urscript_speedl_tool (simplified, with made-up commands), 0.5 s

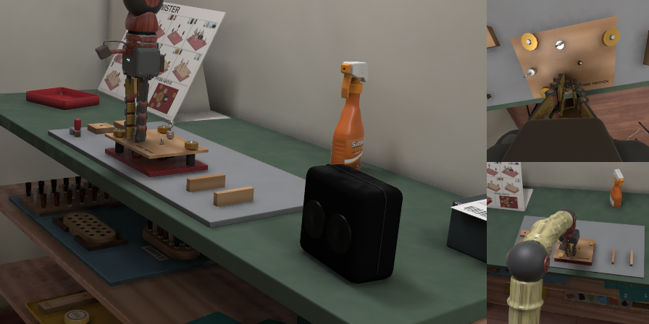R -199 352 1494, -1 100 -1, 48 0 -88, 14. Base. Camera 435, 2 26 97, 100 -7 0

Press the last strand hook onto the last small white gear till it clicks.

speedl(in_tool([-0.011, 0.001, 0.038, 0.00, 0.00, 0.00]), a=5)
rq_move(255)
set_base([0.000, 0.000, 0.000])
